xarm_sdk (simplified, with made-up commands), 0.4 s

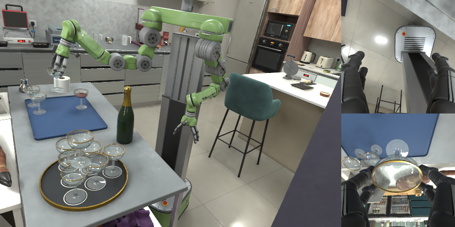R 525 -509 325, 30 -17 -94, 48 88 -1, 82, tips 19 -51 147, 18 47 147, -18 46 147, -18 -49 146. L 133 186 5, 0 0 -100, 0 -100 0, 126, tips 18 74 147, 18 -74 147, -18 -74 147, -18 74 147. Base. Camera 1354 654 744, -82 -40 -42, -49 86 14
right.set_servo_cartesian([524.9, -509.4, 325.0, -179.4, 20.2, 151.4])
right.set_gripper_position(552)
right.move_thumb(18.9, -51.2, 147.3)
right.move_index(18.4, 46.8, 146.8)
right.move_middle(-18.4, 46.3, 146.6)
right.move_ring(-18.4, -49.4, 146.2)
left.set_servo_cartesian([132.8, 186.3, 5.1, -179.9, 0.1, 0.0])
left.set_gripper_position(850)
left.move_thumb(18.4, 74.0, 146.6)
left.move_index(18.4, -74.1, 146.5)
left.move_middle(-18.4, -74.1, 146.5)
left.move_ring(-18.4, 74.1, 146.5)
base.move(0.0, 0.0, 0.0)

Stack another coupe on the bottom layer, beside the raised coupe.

right.set_servo_cartesian([576.0, -416.3, 343.8, -179.7, 20.2, 163.0])
right.set_gripper_position(453)
right.move_thumb(18.7, -40.7, 147.4)
right.move_index(18.4, 26.5, 145.4)
right.move_middle(-18.4, 27.4, 144.6)
right.move_ring(-18.4, -24.2, 144.1)
left.set_servo_cartesian([132.8, 186.5, 5.1, -180.0, -0.1, 0.0])
